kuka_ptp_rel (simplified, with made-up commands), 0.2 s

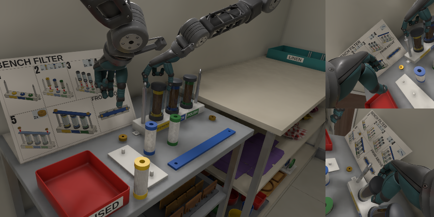R joints 16 26 -87 97 -17 -53 66, 263 28 168, 0 -1 -100, 85 52 0, 64, tips 15 7 125, 24 86 126, 7 86 125, -10 41 65. L joints -18 73 -64 122 -43 -44 104, 175 283 215, 0 -1 -100, -98 17 0, 54, tips 15 -13 124, 23 -81 125, 6 -81 125, -10 -40 66. Torso joints 713. Base. Camera -324 630 487, 61 -66 -44, -70 -70 9

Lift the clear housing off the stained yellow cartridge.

R: PTP_REL {A1 -7.05, A2 -6.96, A3 6.02, A4 -3.80, A5 -7.87, A6 -14.09, A7 15.17}
R: GRIP(63.7)
L: GRIP(53.7)
